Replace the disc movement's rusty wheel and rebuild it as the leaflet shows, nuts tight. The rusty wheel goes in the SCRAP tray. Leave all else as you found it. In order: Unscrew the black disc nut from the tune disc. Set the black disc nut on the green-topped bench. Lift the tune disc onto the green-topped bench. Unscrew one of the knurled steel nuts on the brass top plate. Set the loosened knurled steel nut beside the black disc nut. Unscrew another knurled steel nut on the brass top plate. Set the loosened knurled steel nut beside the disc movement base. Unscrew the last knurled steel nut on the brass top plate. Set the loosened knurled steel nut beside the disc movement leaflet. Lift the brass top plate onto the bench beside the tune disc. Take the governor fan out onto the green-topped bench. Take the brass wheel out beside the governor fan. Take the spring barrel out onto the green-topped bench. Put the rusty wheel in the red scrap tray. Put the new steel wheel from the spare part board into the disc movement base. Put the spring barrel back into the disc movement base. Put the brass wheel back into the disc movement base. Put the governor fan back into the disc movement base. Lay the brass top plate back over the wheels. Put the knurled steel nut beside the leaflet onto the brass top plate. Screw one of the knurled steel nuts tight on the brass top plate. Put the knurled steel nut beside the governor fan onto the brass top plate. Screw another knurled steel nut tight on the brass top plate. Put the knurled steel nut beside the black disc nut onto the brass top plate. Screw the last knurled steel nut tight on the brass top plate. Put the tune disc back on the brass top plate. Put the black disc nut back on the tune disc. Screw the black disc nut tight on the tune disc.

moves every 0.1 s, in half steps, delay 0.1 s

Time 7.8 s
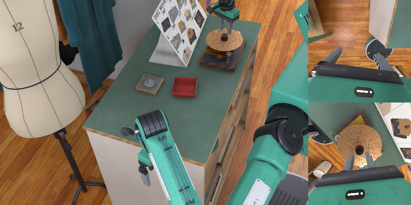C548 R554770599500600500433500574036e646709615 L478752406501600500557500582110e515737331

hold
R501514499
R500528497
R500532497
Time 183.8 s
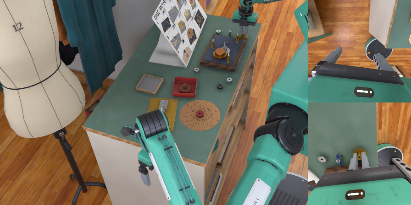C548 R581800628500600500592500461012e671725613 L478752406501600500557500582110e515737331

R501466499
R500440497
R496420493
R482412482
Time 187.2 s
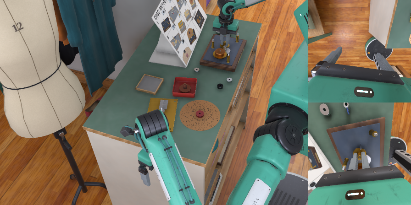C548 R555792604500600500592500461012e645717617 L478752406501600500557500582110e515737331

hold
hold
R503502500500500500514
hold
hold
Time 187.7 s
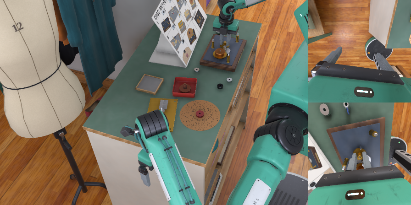C548 R555792604500600500592500461026e646717617 L478752406501600500557500582110e515737331

hold
R501492499
R501480499
R503460500e503484497
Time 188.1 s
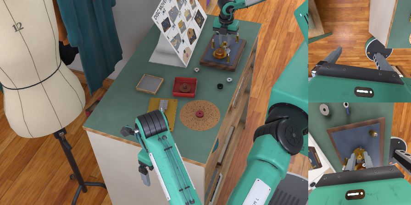C548 R555792604500600500592500461026e646717617 L478752406501600500557500582110e515737331

R503438503e507476496
R506426514e511474494
R513424533500498500500
R522436554
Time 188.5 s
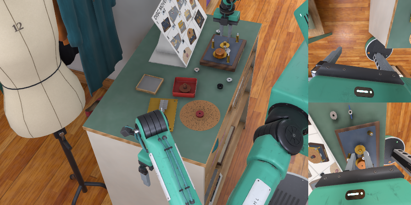C548 R555778606500600500592500461026e648713616 L478752406501600500557500582110e515737331

R529460575500498500500
R533490585500496500500
R533514588
R529538575500498500500e514512500
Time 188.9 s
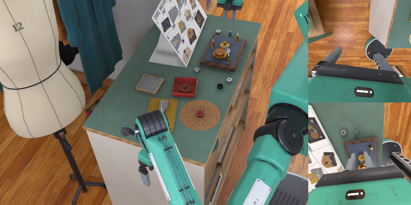C548 R562772623500600500593500463026e654714615 L478752406501600500557500582110e515737331

R522558557500496500500e507514501
R515564538
R510564518
R506552506
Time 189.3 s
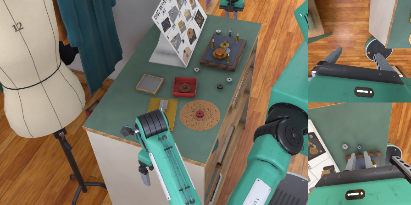C548 R566784634500600499594500465026e657717615 L478752407501600500557500582110e515737331

R503534500
R501518499
hold
hold
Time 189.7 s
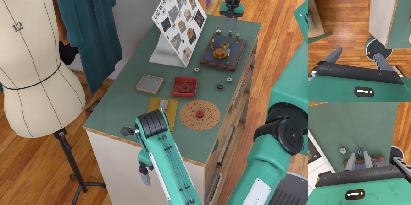C548 R566792634500600500594500465026e656720616 L478752406501600500557500582110e515737331

hold
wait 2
R503508500
R503518500
R503526500
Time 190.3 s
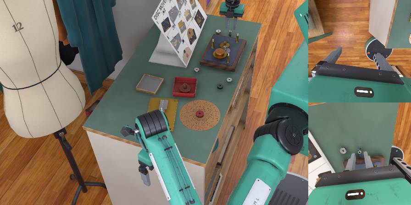C548 R566792634500600500594500465026e656720616 L478752406501600500557500582110e515737331

R501528499
R501524499
R503520500
R503510500
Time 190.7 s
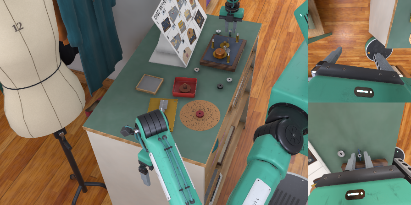C548 R566798634500600500594500465026e656722616 L478752407501600500557500582110e515737331

hold
hold
R501498499500500500474
hold
hold
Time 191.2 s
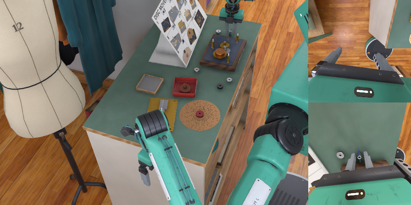C548 R566800635500600500594500465026e655723616 L478752406501600500557500582110e515737331

hold
hold
hold
R501486499
R501472496
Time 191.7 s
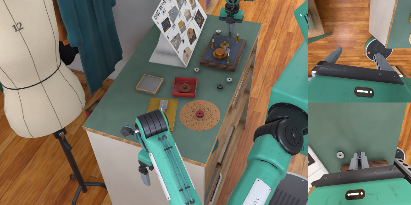C548 R566800635500600500594500465010e655723616 L478752406501600500557500582110e515737331

R499452484e499484499
R493438470500502500500e500476497
R488434450500504500500e497476497
R485438433500504500500e490480499
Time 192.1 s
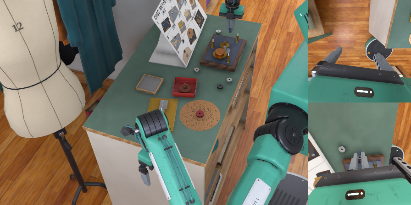C548 R565790631500600500593500464010e656720616 L478752407501600500557500582110e515737331

R482446425500504500500e487478499
R481456424500504500500
R486480435
R490502450499502499500
